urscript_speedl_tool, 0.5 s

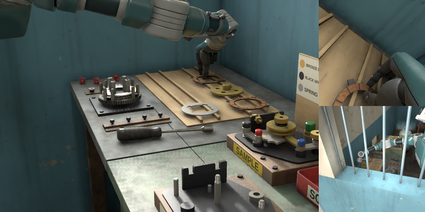R 132 394 1449, -3 99 13, -27 -14 95, 1, tips 15 35 124, 16 58 125, 6 44 67, -10 40 59, -21 39 54. Base. Camera 411, -1 33 94, 100 3 0

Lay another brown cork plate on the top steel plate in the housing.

speedl(in_tool([0.033, -0.001, -0.077, 0.00, 0.00, 0.00]), a=5)
rq_move(255)
set_thumb([0.002, 0.002, -0.001])
set_index([0.000, 0.000, 0.000])
set_middle([0.000, 0.001, -0.008])
set_ring([-0.002, 0.002, -0.005])
set_little([-0.001, 0.003, -0.004])
set_base([0.000, 0.000, 0.000])
